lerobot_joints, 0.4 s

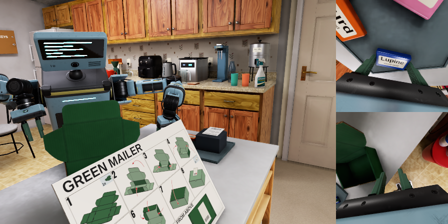R joints 151 52 -104 121 -84 73 -101, 493 -189 156, 31 16 -94, -13 -97 -21, 34. L joints 140 73 -115 108 -75 97 -142, 395 413 28, -36 -3 -93, 7 -100 0, 83. Torso joints 315. Base. Camera 1512 -38 469, -89 37 -25, 39 92 -3
{"right_j1.pos": 151.1, "right_j2.pos": 51.7, "right_j3.pos": -103.9, "right_j4.pos": 121.4, "right_j5.pos": -84.3, "right_j6.pos": 72.9, "right_j7.pos": -100.9, "right_grip.pos": 31, "left_j1.pos": 140.4, "left_j2.pos": 73.0, "left_j3.pos": -115.1, "left_j4.pos": 108.0, "left_j5.pos": -74.9, "left_j6.pos": 96.8, "left_j7.pos": -142.4, "left_grip.pos": 76, "t1.pos": 314.7, "forward.pos": 0.0, "left.pos": 0.0, "turn_left.pos": 0.0}

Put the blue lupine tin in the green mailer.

{"right_j1.pos": 151.2, "right_j2.pos": 51.8, "right_j3.pos": -103.8, "right_j4.pos": 121.4, "right_j5.pos": -84.3, "right_j6.pos": 73.0, "right_j7.pos": -100.9, "right_grip.pos": 31, "left_j1.pos": 144.7, "left_j2.pos": 73.1, "left_j3.pos": -116.2, "left_j4.pos": 108.3, "left_j5.pos": -72.9, "left_j6.pos": 99.2, "left_j7.pos": -141.9, "left_grip.pos": 70, "t1.pos": 314.2, "forward.pos": 0.0, "left.pos": -0.1, "turn_left.pos": 0.0}
